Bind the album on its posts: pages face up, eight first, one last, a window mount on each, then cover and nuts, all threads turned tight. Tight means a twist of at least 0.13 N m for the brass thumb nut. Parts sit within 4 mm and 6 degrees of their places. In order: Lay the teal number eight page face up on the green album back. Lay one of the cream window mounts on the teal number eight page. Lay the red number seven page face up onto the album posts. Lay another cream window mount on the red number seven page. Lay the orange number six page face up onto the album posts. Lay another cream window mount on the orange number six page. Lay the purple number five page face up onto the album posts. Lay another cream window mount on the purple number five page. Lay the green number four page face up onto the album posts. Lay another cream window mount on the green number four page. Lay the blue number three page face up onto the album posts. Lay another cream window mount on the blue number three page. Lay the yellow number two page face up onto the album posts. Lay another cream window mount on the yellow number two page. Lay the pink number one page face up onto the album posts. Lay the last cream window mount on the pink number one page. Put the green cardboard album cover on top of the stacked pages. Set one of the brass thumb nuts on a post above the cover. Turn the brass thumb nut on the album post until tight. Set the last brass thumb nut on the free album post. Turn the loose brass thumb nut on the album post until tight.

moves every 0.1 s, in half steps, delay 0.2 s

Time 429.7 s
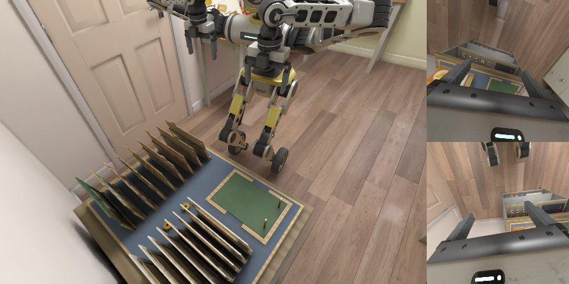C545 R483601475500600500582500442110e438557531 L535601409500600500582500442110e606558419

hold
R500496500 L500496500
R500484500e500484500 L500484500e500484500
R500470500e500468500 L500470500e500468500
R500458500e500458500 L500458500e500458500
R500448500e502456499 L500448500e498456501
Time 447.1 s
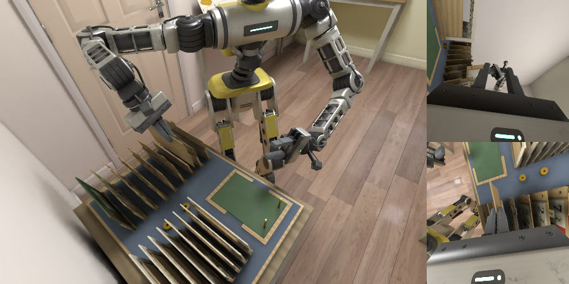C545 R464605361539592492435521427002e404564426 L531623358422459452536409520036e617625438

R530446467507504491500 L478494487496496506500
R538472470512506487500 L486494491
R546496476516508481500 L493496494
R552514478519508476500
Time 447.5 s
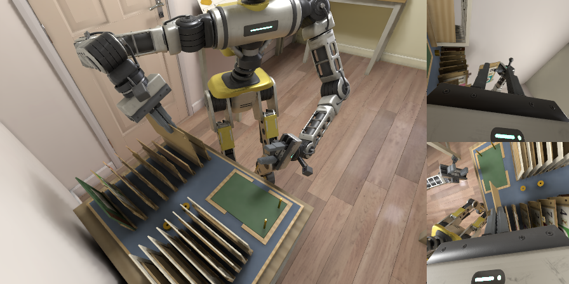C545 R470593354544590496435529430002e408565414 L526622355426453452540412526036e610628436

R554526479522508474500
R554528479522510474500e514504471 Le499500498
R554526479522510474500 L500500500
R554522479522510472500
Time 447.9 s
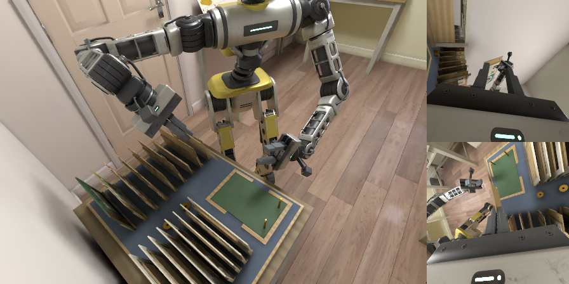C545 R482597350560580507438551441002e411567406 L526622354426453451540412525036e609627436

R554526479522510474500
R554526479522510474500
R554524479522510474500
R552522478522510474500
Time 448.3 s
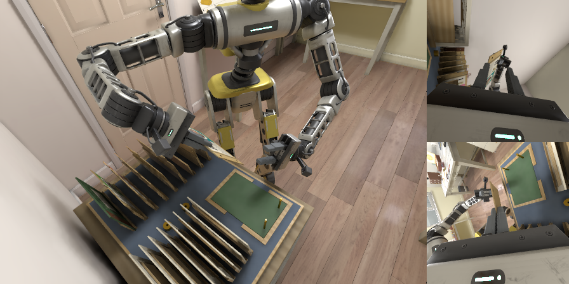C545 R495603345577562515448574457002e415570399 L526622354426453451540412525036e609627436

R546520480519510478500
R540516482516508481500
R527510487511506485500
R516508492507504491500
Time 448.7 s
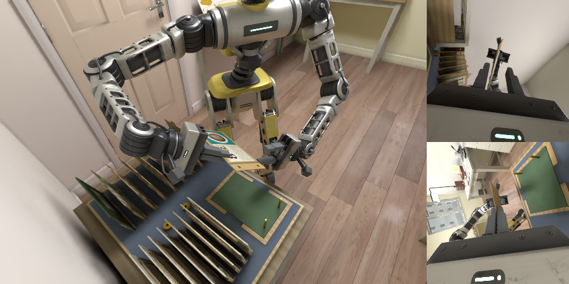C545 R505607340587547518459587472002e420574393 L526622354426453451540412525036e609627436

R507504497
hold
hold
hold
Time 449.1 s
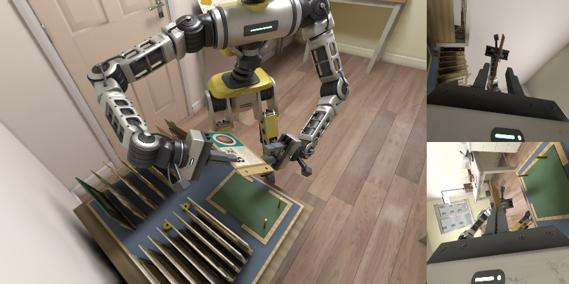C545 R506608340588544517461588474002e421576392 L526622354426453451540412525036e609627436

hold
L494496496
L486490492
L477482485
L471478481
L476482483
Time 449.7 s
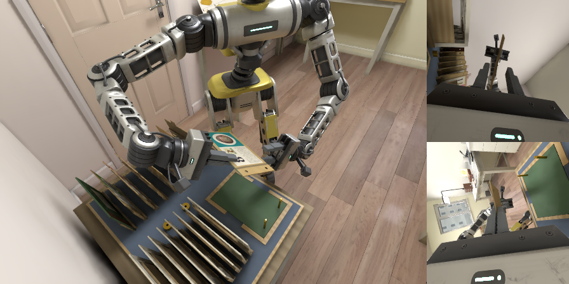C545 R506608340588544517460588474002e421576392 L524621353426453451540412525036e607627434

L485488489
L493494494
hold
hold
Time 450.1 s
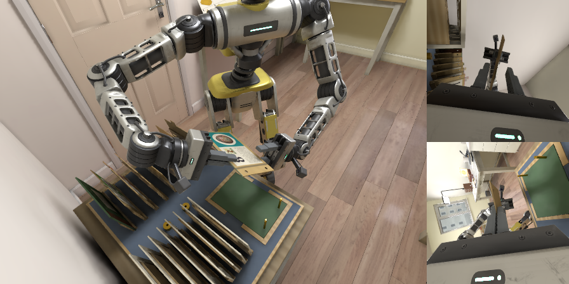C545 R506608340588544517460588474002e421576392 L520617350426453452540412525036e605627431

L500500500500500500464
hold
hold
hold
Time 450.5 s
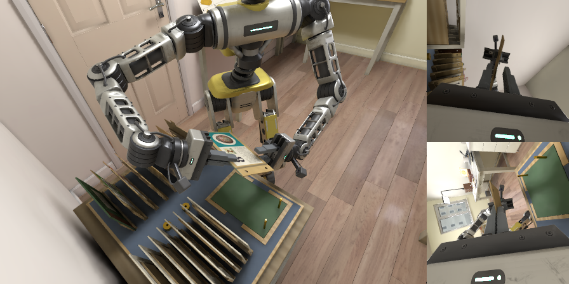C545 R506608340588544517460588474002e421576392 L520617350426453451540412525001e605627431

R500500500500500500513
hold
hold
hold
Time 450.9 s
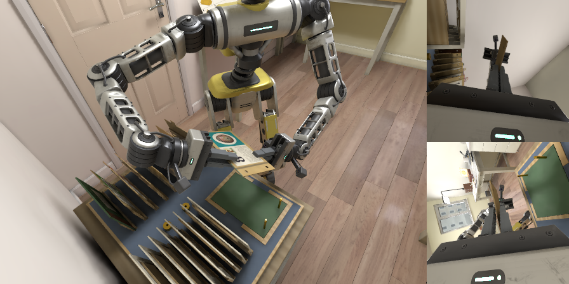C545 R506608340588544517460588474015e421576392 L520617350426453451540412525002e605627431

R497498499
R490494497
R477488496 L500502500
R458478491 L502506499501498497500
R443472486496498501500 L505514496504494494500
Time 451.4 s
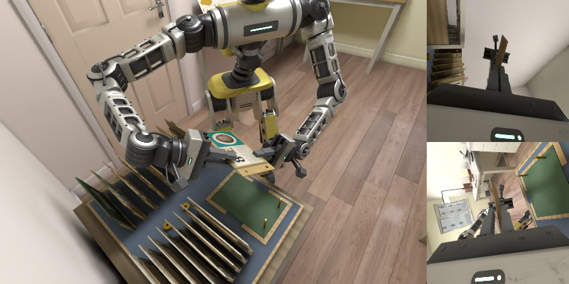C545 R504607339588545517460588474015e421575393 L520617350426453451540412525002e605627431

R448476481491498505500 L509528490510492488500
R464482478485498510500 L511538485515490483500
R480492476478498515500 L515548479518486480500
R492498473473496519500 L519556478519482478500
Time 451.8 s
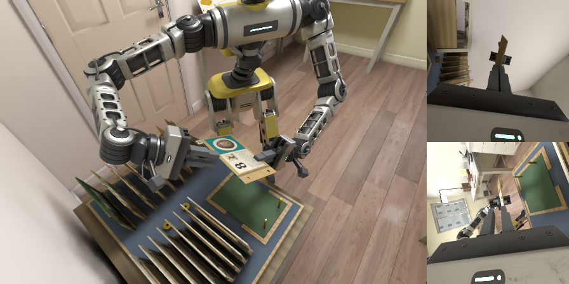C545 R493601335585551514456583466015e419573394 L522624347426465443529406520002e607627433

R496500472472496522500 L521558477520482475500
R495500470470498522500 L522556479520484475500
R495502470469498520500 L519552482519484478500
R495502470471496520500 L516546485516486481500
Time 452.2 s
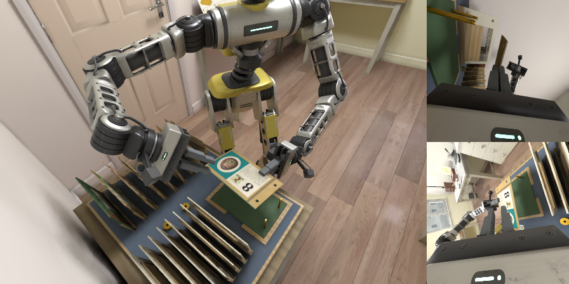C545 R491601329577564505447569451015e420571393 L526635343429485431512401509002e608628437

R495508470471496520500 L511530489512492487500
R492520469471498520500e501492497 L508518493508494493500
R491544465471498520500e500496500 L505508496
R487564462471498520500
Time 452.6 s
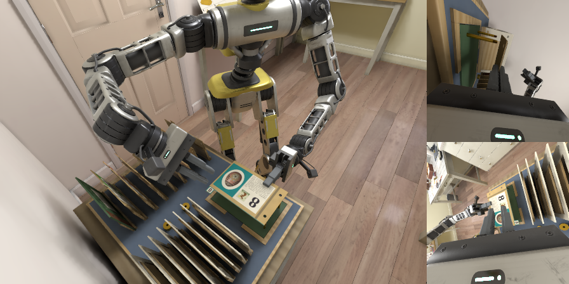C545 R490605322565575490439545435015e421569391 L529642341434500425500400500002e608630438

R490576463473498519500
R494576468477498518500
R500556477485498512500
R503534486493498505500
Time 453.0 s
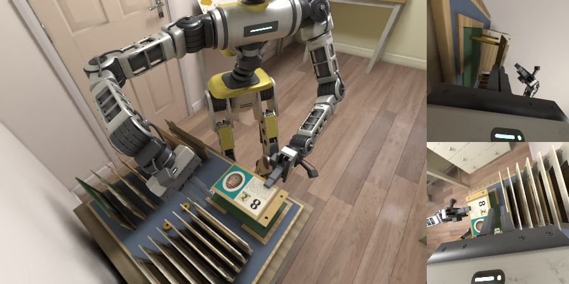C545 R488619315556580477436525428015e422572390 L529642340434500425500400500002e608630439

R503516492496500501500
hold
hold
hold
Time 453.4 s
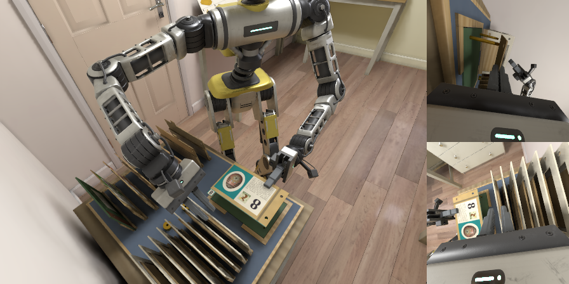C545 R489623313554580475435521426015e424573389 L529642340434500425500400500002e608630439

hold
R506508498 L499502498
R513518495 L499504498
R521530492 L499506498
R524534491 L502510499
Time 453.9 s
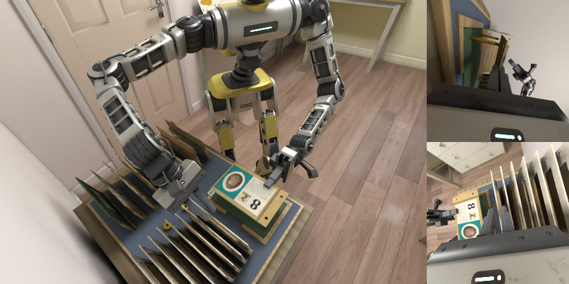C545 R490625312554580475435521427015e425574388 L529643340434500425500400500002e608630438

R521530492 L502514499
R514520492 L500514500
R507510495 L498510501
R502504499 L500506500
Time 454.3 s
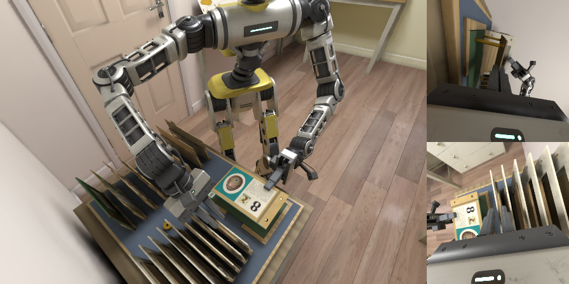C545 R494631310554580475435521427015e428576386 L529645340434500425501400500002e607630438

hold
L500502500
R500500500500500500485
hold
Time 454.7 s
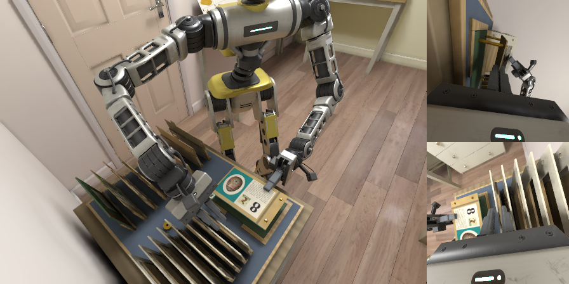C545 R495632310554580475435521427015e428577385 L529646340434500425500400500002e607630438

hold
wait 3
R497490499 L500504500
R497476497 L500512500503500497500
R495454493 L500522500505500496500
